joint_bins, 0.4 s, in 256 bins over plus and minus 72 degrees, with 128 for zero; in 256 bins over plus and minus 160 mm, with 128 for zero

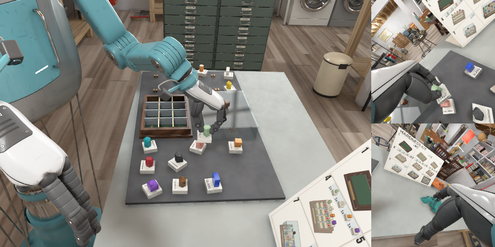R joints 49 33 -36 118 33 -103 45, 484 -190 294, 0 0 -100, 100 0 0, 96, tips 15 -12 123, 21 106 124, 4 106 125. L joints 17 18 -21 107 -6 -90 50, 476 248 112, 1 0 -100, -87 -49 0, 13, tips 15 -32 124, 21 -60 125, 4 -60 125. Torso joints 456. Base. Camera 721 -289 584, -40 68 -62, 85 52 2

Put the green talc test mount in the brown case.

128 128 128 128 128 128 128 255 128 128 128 128 128 128 128 128 128 90 151 152 159 142 134 132 0 128 128 128 128 128 128 128 128 128 127 128 128 128
